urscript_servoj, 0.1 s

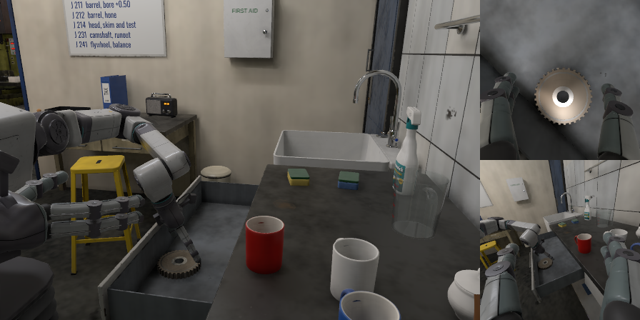R joints 29 39 -2 135 -82 55 -111, 447 -68 1108, 31 95 -7, 94 -32 -12, 126, tips 0 -75 146, 12 74 147, -12 74 147. L joints 24 86 -24 136 -125 87 0, 412 377 776, 24 30 -93, 66 -75 -7, 126, tips 0 75 146, 12 -74 147, -12 -74 146. Torso joints 151. Camera 728 -474 1293, -18 94 -29, 98 19 1
servoj([0.5040, 0.6791, -0.0435, 2.3482, -1.4295, 0.9662, -1.9432]) # right
rq_move(0) # right
set_thumb([0.000, -0.075, 0.146]) # right
set_index([0.012, 0.074, 0.147]) # right
set_middle([-0.012, 0.074, 0.147]) # right
servoj([0.4246, 1.5073, -0.4165, 2.3660, -2.1783, 1.5115, 0.0039]) # left
rq_move(0) # left
set_thumb([0.000, 0.075, 0.146]) # left
set_index([0.012, -0.074, 0.147]) # left
set_middle([-0.012, -0.074, 0.146]) # left
set_torso([0.151])

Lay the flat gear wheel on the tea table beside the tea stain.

servoj([0.4122, 1.5697, -0.4169, 2.3528, -2.0845, 1.4073, -0.0721]) # left
